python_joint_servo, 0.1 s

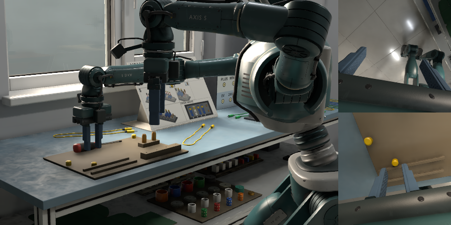R joints 84 0 -82 48 -100 91 87, 579 -2 75, 1 0 -100, -64 -77 -1, 30. L joints -5 115 20 114 119 -92 31, 348 370 259, 0 0 -100, 0 -100 0, 110. Torso joints 305. Base. Camera 246 1385 475, 7 -98 -21, -100 -8 1
right.servo_j([1.461, 0.000, -1.432, 0.831, -1.747, 1.591, 1.513])
right.gripper.move(0.030)
left.servo_j([-0.087, 2.009, 0.357, 1.994, 2.073, -1.611, 0.533])
left.gripper.move(0.110)
torso.move(0.305)
base.move(0.000, 0.000, 0.000)

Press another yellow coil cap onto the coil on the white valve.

right.servo_j([1.426, -0.004, -1.448, 0.818, -1.762, 1.554, 1.506])
